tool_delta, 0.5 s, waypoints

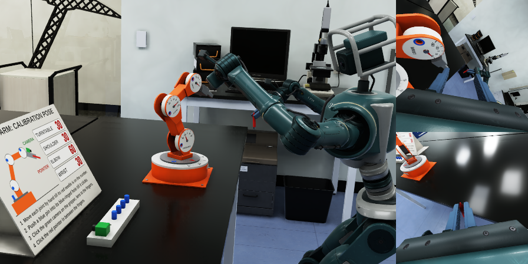R 266 417 2048, -75 58 -31, -38 -1 92, 11. L 84 209 1617, -5 30 95, 74 -63 24, 58. Base. Camera 546, 1 24 97, 100 -4 0

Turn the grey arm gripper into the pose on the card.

R500500500500500500490 L510439501523538447500 B500500500
